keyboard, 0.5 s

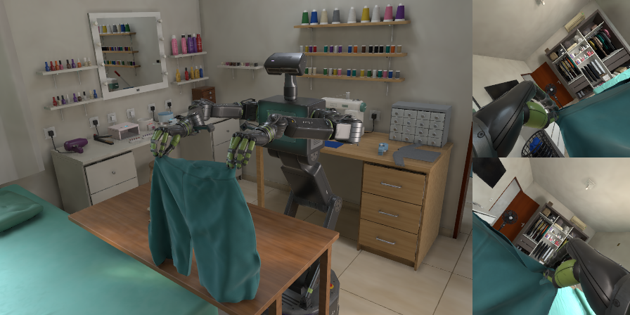R -282 412 1210, -39 70 -59, -40 -71 -58, 1, tips 17 36 124, 23 52 126, 4 54 124, -12 44 120, -27 49 110. L -32 384 1011, -44 71 -55, 43 70 57, 0, tips 16 -37 125, 22 -50 125, 8 -50 127, -13 -47 121, -28 -49 109. Base. Camera 1644, -2 34 94, 100 5 0

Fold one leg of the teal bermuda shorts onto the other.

R> d4 f5 w5 i1 x1 L> d4 f5 w5
